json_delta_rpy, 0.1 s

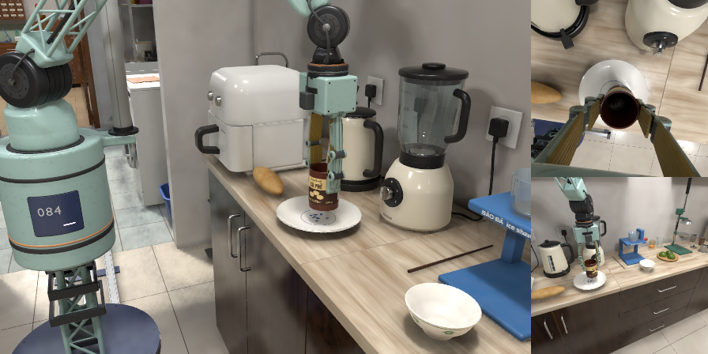R 497 610 972, 2 0 -100, 100 3 2, 70. Camera 1352 105 1358, -86 36 -36, 38 92 0

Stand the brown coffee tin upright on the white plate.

{"arm": {"position": {"x": -1.7, "y": -0.8, "z": -0.7}, "grip": 0.34}}
